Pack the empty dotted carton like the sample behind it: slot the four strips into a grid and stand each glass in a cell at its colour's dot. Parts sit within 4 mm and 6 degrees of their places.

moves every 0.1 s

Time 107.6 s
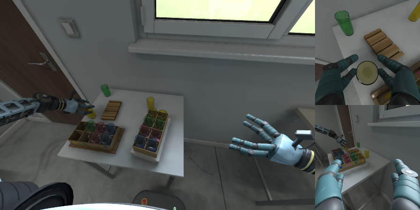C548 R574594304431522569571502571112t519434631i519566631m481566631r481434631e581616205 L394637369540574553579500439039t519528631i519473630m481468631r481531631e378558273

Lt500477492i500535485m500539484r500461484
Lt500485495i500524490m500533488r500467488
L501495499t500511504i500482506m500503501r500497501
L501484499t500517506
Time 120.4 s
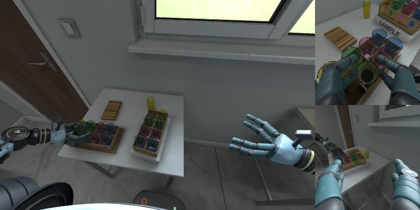C548 R574594304431522569571502571112t519434631i519566631m481566631r481434631e581615205 L407635324562564545559500419042t519529631i519471631m481470631r481530631e380574228

hold
hold
hold
Lt500510500i500490501m500505499r500495499
Li500490500m500503499r500497499
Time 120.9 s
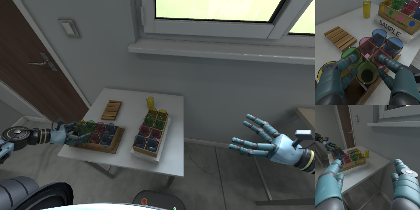C548 R574594304431522569571502571112t519434631i519566631m481566631r481434631e581615205 L407635325562565545559500419050t519533631i519467631m481469631r481531631e380574228

Lm500501499r500498499
Lm500500499r500499499
Lm500499500r500501500
Lm500498500r500502500
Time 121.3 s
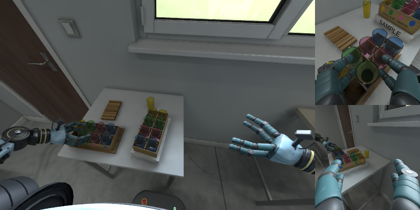C548 R574594304431522569571502571112t519434631i519566631m481566631r481434631e581615205 L407636324562565545559500419061t519539631i519461631m481468631r481532631e380574228

Lm500497500r500503500
Lm500495500r500505500
Lm500494500r500505500
Lr500505500
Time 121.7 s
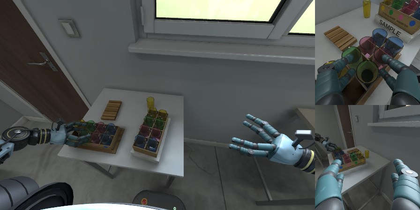C548 R574594304431522569571502571112t519434631i519566631m481566631r481434631e581615205 L407636324562565545559500419061t519539631i519461631m481463631r481537631e380574228

hold
hold
hold
L501488499
L503476501
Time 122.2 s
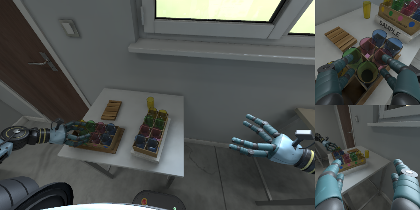C548 R574594304431522569571502571112t519434631i519566631m481566631r481434631e581615205 L407634324561565545559500419061t519539631i519461631m481461631r481539631e380574228

L513469508
L526471518
L539481528500500500500e491493527
L547491535
